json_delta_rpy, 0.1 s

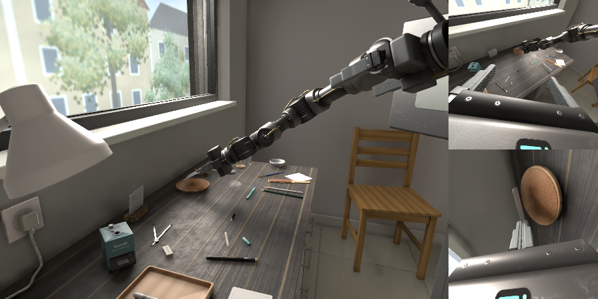R 564 -625 87, 74 -44 -51, -44 27 -86, 0. L 378 -23 440, 22 -88 -41, -97 -18 -15, 110. Camera 770 412 461, -27 -93 -26, -96 28 -1

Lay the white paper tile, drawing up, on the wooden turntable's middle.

{"right": {"position": {"x": 2.1, "y": -3.3, "z": -5.7}}}
